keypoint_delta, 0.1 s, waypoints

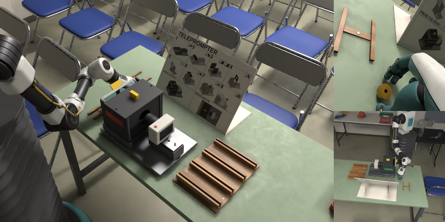R -179 1049 1190, 0 100 0, 92 0 38, 44, tips 15 18 124, 24 76 125, 6 76 125, -10 40 66, -21 39 60. Base. Camera 1067, 0 69 72, 100 0 0

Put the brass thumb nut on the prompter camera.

R500504500504500503496500499t500499500i501500500m500500500r500500500l500500500 B500500500
